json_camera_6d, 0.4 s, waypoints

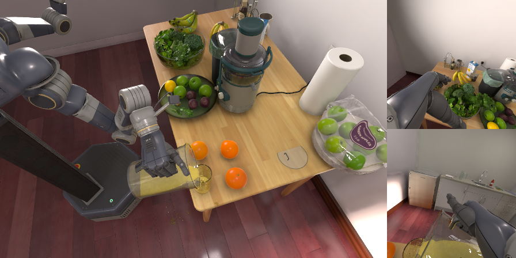R -45 124 601, 46 67 58, 3 64 -76, 0, tips 65 96 79, 22 44 62, 5 46 59, -12 43 56, -29 46 55. L -305 -624 908, 55 76 36, -68 65 -34, 96, tips 15 12 123, 21 -106 124, 4 -106 125, -13 -107 122, -28 -104 102. Camera 824, -4 -53 -85
{"right": {"position": [-0.045, 0.124, 0.601], "rotation": [0.887, -0.373, -0.274, 0.035, 0.644, -0.764], "gripper": 0.000, "thumb": [0.065, 0.096, 0.079], "index": [0.022, 0.044, 0.062], "middle": [0.005, 0.046, 0.059], "ring": [-0.012, 0.043, 0.056], "little": [-0.029, 0.046, 0.055]}, "left": {"position": [-0.305, -0.624, 0.908], "rotation": [0.487, 0.060, -0.871, -0.679, 0.653, -0.335], "gripper": 0.096, "thumb": [0.015, 0.012, 0.123], "index": [0.021, -0.106, 0.124], "middle": [0.004, -0.106, 0.125], "ring": [-0.013, -0.107, 0.122], "little": [-0.028, -0.104, 0.102]}}

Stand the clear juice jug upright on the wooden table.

{"right": {"position": [-0.045, 0.122, 0.598], "rotation": [0.894, -0.366, -0.259, 0.040, 0.640, -0.768], "gripper": 0.000, "thumb": [0.064, 0.096, 0.080], "index": [0.023, 0.045, 0.060], "middle": [0.005, 0.048, 0.057], "ring": [-0.012, 0.046, 0.054], "little": [-0.030, 0.047, 0.054]}, "left": {"position": [-0.305, -0.624, 0.908], "rotation": [0.488, 0.060, -0.871, -0.680, 0.652, -0.335], "gripper": 0.096, "thumb": [0.015, 0.012, 0.123], "index": [0.021, -0.106, 0.124], "middle": [0.004, -0.106, 0.125], "ring": [-0.013, -0.107, 0.122], "little": [-0.028, -0.104, 0.102]}}
